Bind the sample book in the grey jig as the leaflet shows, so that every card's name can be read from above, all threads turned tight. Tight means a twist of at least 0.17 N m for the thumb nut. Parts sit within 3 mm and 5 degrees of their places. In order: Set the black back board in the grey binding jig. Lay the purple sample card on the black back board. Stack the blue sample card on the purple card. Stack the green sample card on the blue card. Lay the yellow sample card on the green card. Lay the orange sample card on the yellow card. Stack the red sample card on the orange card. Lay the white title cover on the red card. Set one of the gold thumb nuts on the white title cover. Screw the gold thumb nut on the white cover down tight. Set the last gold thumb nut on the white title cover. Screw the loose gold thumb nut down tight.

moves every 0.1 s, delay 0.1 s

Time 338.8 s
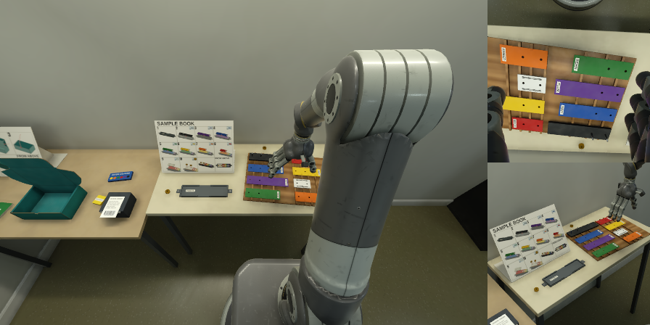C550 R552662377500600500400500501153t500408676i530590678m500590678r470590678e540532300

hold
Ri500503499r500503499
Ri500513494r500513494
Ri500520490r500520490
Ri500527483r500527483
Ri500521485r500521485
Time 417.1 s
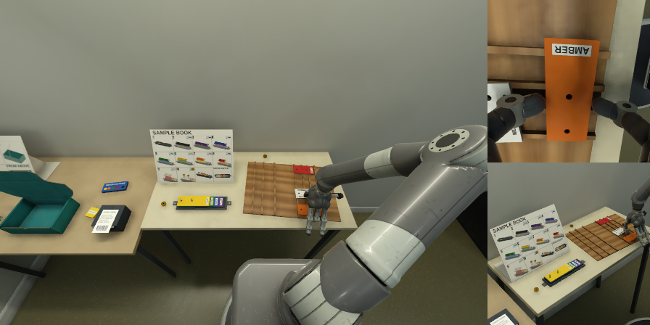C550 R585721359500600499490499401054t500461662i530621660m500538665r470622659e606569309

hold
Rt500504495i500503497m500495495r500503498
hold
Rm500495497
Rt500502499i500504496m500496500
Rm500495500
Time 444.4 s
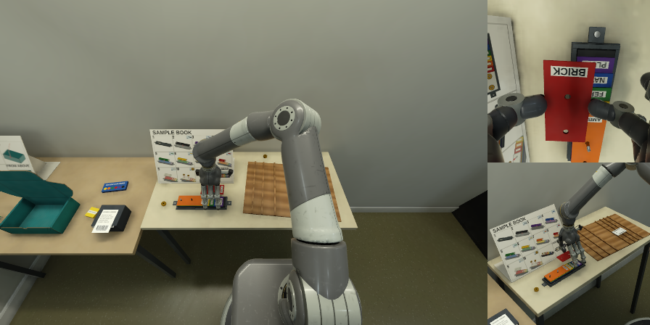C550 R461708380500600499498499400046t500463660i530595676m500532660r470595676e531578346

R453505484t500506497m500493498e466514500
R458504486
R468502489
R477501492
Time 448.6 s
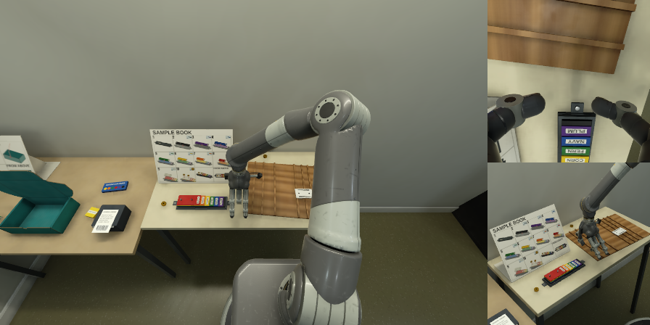C550 R499708376500600499498499400054t500460662i530624657m500537664r470625657e556569340

R554500504e536497487
R554500504500501500500e536498486
R554500504e534498484
R553500505e532499484
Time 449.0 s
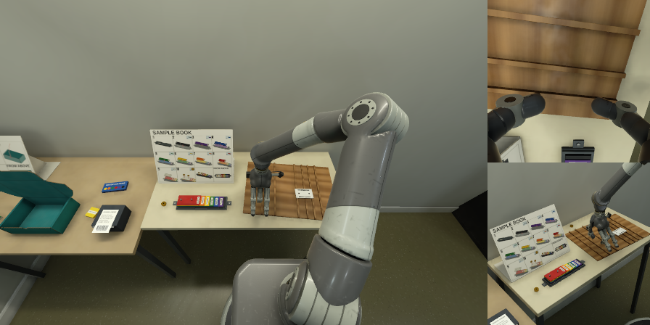C550 R523708378499600499497499400054t500460662i530624657m500537664r470625657e572567334

R553500505e531501483
R554500504501501499500e530501482
R554500504
R553501504
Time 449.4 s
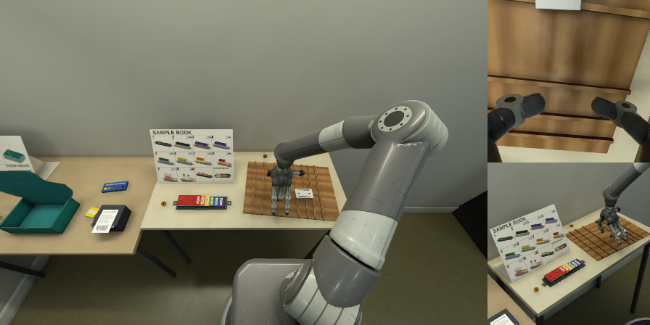C550 R546708379500600499496499400054t500460662i530624657m500537664r470625657e586567326

R553502504
R553503504
R551503504500501500500e526511484
R547504504
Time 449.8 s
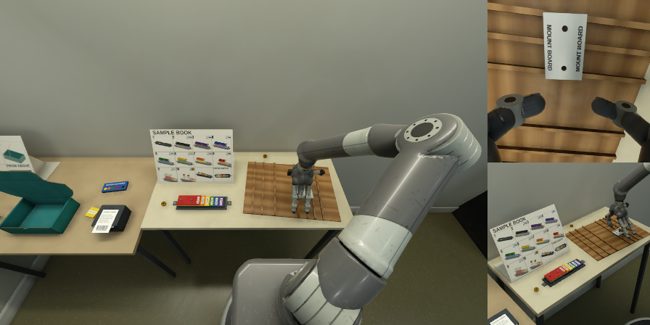C550 R570709381500600499496499400054t500460662i530624657m500537664r470625657e598570319

R539503503
R529502503
R518501501
R507500500
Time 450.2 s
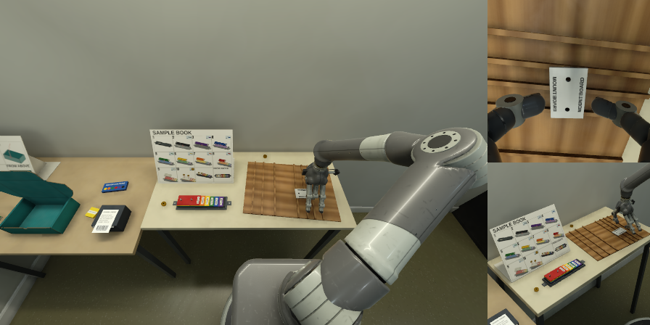C550 R585710382499600499496499400054t500460662i530624657m500537664r470625657e606574313

hold
hold
hold
R499509500500499500500
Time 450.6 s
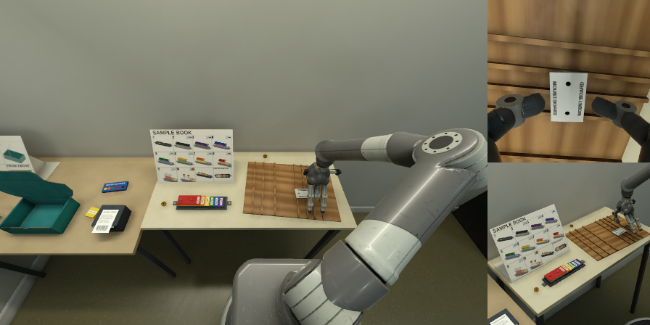C550 R586710382500600499496499400054t500460662i530624657m500537664r470625657e607574313

R498518500500498500500
R498521501
R499518500
R499513500
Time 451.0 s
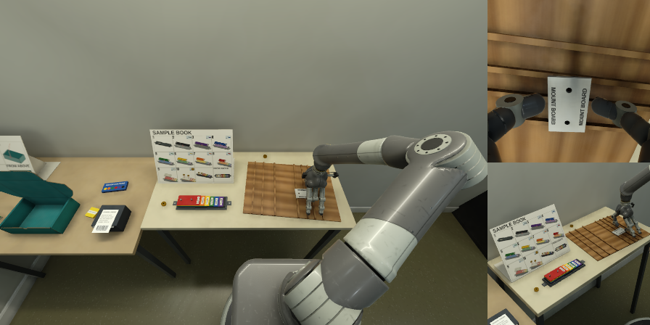C550 R586717383500600499497499400054t500460662i530624657m500537664r470625657e607578315

R500509499
hold
R501502499
hold
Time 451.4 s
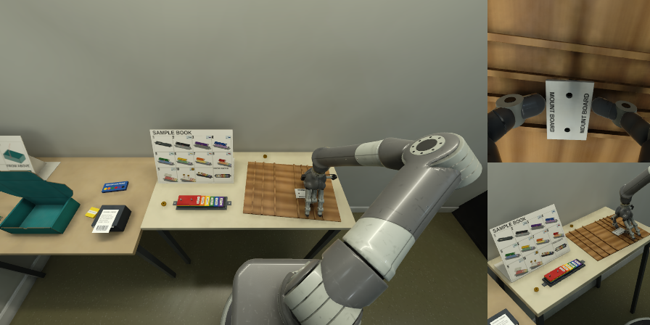C550 R585720383500600499497499400053t500461662i530624657m500537664r470625657e607581317

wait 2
R500502500t500500501
hold
Rt500499502
R500502499
hold
Rt500502498m500496495
Rt500505496m500495496
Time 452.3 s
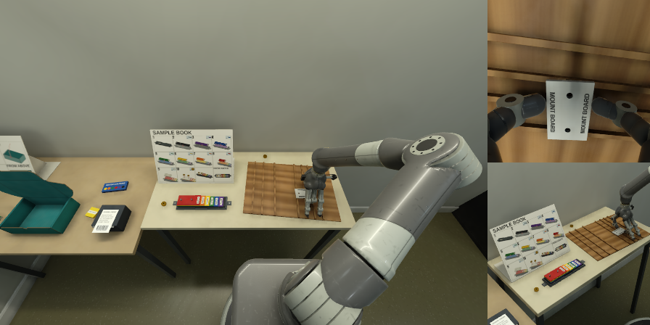C550 R585720383500600500497500400053t500461662i530624657m500537664r470625657e607581317

Rm500496497
Rm500497499
Rt500500501i500500501r500499501
Rt500501501i500496504m500495498r500494505
